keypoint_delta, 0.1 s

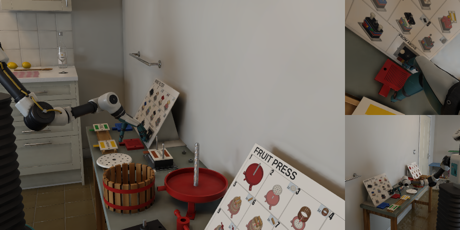R -188 560 1540, 0 100 0, 95 0 30, 94, tips 15 -8 124, 21 100 126, 4 102 125, -12 102 121, -28 101 104. Base. Camera 596, 0 27 96, 100 -1 0

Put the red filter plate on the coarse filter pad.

R503511502503500501495500498t500500500i499501499r500500500l500500500 B500500500
